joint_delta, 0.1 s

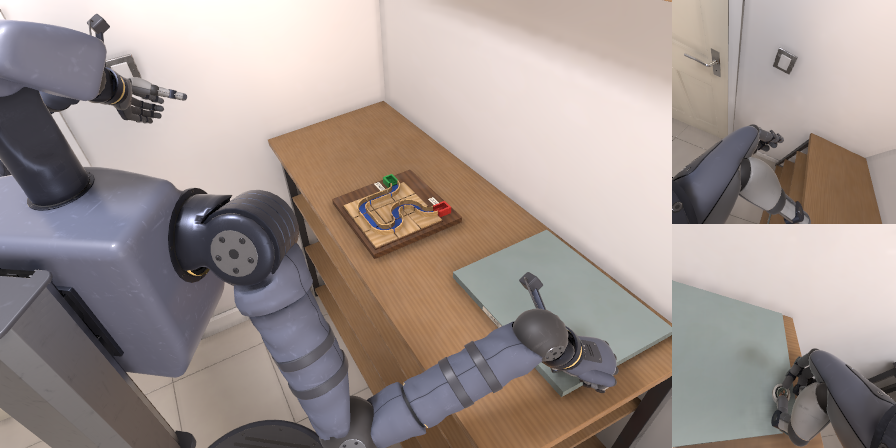R joints -21 18 74 103 24 -73 21, 159 -704 23, 18 3 -98, 17 -99 0, 4, tips 17 32 106, 18 58 108, 6 44 73, -10 40 65, -21 39 59. L joints 94 41 -66 134 60 -109 168, 490 112 396, 61 -55 -56, -44 -83 33, 96, tips 15 12 123, 21 -106 124, 4 -106 125, -13 -107 122, -28 -104 102. Torso joints 755. Camera -324 -467 795, 72 23 -66, 19 -97 -13

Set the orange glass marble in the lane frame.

R500500500500500500500496t501504498i501494497m500500497r500500497l501500498
